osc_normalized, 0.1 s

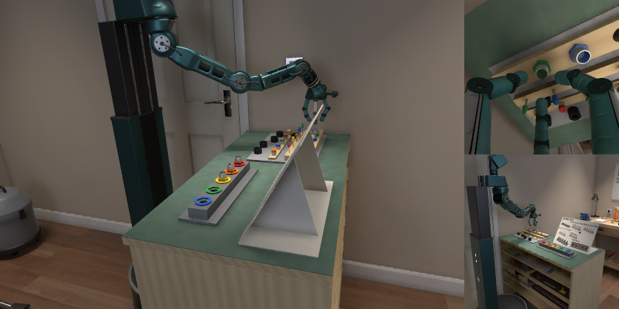R 635 292 976, 0 0 -100, -78 -62 0, 43, tips 0 -30 152, 26 15 152, -26 15 153. Base. Camera 905 -1141 1332, -41 85 -33, 91 42 -7

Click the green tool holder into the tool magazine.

[0.000, 0.002, -0.059, 0.000, 0.000, 0.000, 0.54, 0.000, 0.006, 0.000, -0.006, -0.006, 0.000, 0.003, -0.006, 0.000, 0.000, 0.000, 0.000]
